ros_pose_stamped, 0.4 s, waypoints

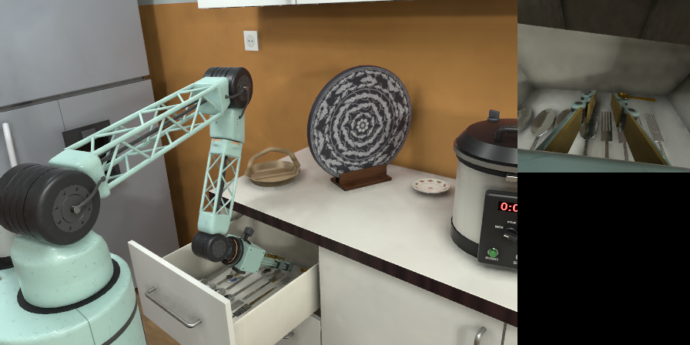R 749 108 33, 81 -7 -58, -9 -100 0, 38. Camera -210 -848 935, 63 68 -38, 71 -70 -8
pose: {position: {x: 0.7492, y: 0.1080, z: 0.0333}, orientation: {x: 0.887, y: -0.039, z: 0.460, w: 0.021}}
gripper: {position: 0.0383}

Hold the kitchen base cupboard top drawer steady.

pose: {position: {x: 0.7498, y: 0.1080, z: 0.0227}, orientation: {x: 0.887, y: -0.039, z: 0.460, w: 0.021}}
